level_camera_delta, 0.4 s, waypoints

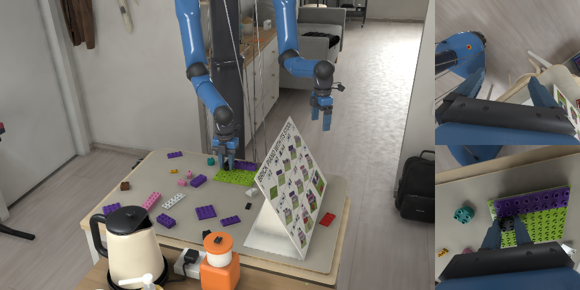R -12 901 1438, 1 100 0, 93 -1 -37, 30. L 377 783 1544, 0 100 0, 22 0 -97, 94. Base. Camera 938, -3 49 87, 100 6 0

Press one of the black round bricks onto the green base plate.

R500513500500500500470 L500500500 B500500500
